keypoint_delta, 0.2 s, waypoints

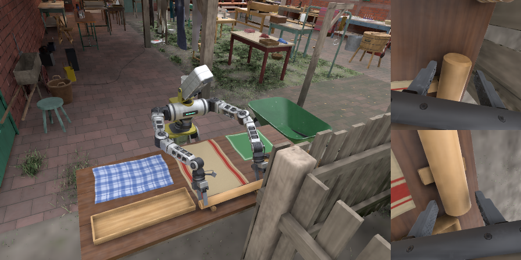R 89 1027 857, 20 88 -44, 37 -48 -80, 64. L 449 1027 1023, 20 88 -44, 36 -48 -80, 64. Base. Camera 1079, 3 55 83, 100 -5 0

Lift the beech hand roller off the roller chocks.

R504518491503498494499503504 L505519491497502505502496495 B500500500
